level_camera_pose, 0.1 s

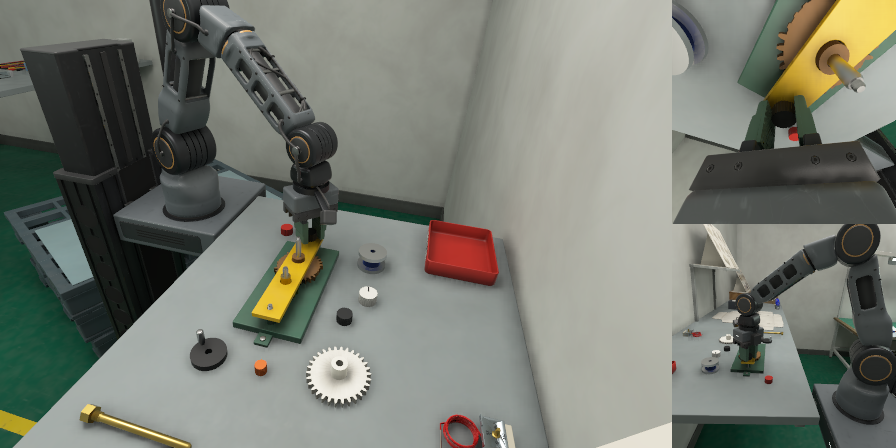R -32 420 636, -1 100 0, -85 0 -52, 27. Base. Camera 482, 3 53 85, 100 -5 0
R492605409499600500415500448027 B500500500

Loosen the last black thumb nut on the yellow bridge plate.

R492605409499600500425500434000
